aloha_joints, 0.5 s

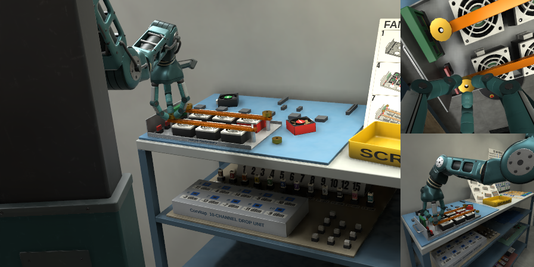R joints 13 22 79 18 -65 152, 561 -79 950, 0 1 -100, -98 -22 0, 18, tips 0 -18 152, 14 8 151, -15 9 152. Torso joints 834. Base. Camera -938 -363 1444, 93 13 -35, 10 -99 -11
[0.229, 0.380, 1.382, 0.322, -1.134, 2.650, 0.12, 0.000, -0.018, 0.152, 0.014, 0.008, 0.151, -0.015, 0.009, 0.152, 0.834, 0.000, 0.000, 0.000]

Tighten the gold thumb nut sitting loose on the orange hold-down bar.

[0.225, 0.380, 1.381, 0.310, -1.129, 2.662, 0.17, 0.000, -0.023, 0.152, 0.016, 0.010, 0.152, -0.018, 0.011, 0.152, 0.834, 0.000, 0.000, 0.001]
